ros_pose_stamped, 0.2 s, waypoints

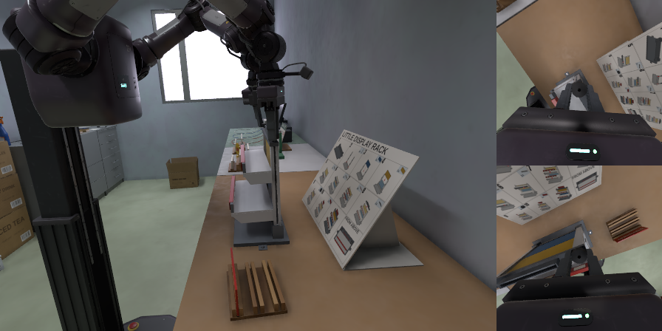R 534 -121 302, 2 0 -100, -31 -95 -1, 28. L 533 117 305, 17 21 -96, 81 -59 1, 28. Base. Camera 453 -821 416, 2 96 -26, 100 -3 -5
right_pose: {position: {x: 0.5337, y: -0.1209, z: 0.3023}, orientation: {x: -0.987, y: 0.158, z: -0.011, w: 0.003}}
right_gripper: {position: 0.0276}
left_pose: {position: {x: 0.5334, y: 0.1173, z: 0.3050}, orientation: {x: -0.882, y: -0.451, z: -0.123, w: 0.056}}
left_gripper: {position: 0.0276}
base: {forward: 0.0000, left: 0.0000, turn_left: 0.000}

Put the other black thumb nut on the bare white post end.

right_pose: {position: {x: 0.5339, y: -0.1212, z: 0.3018}, orientation: {x: -0.987, y: 0.159, z: -0.011, w: 0.002}}
right_gripper: {position: 0.0000}
left_pose: {position: {x: 0.5336, y: 0.1169, z: 0.3043}, orientation: {x: -0.883, y: -0.447, z: -0.129, w: 0.056}}
left_gripper: {position: 0.0412}
base: {forward: -0.0001, left: -0.0001, turn_left: -0.001}
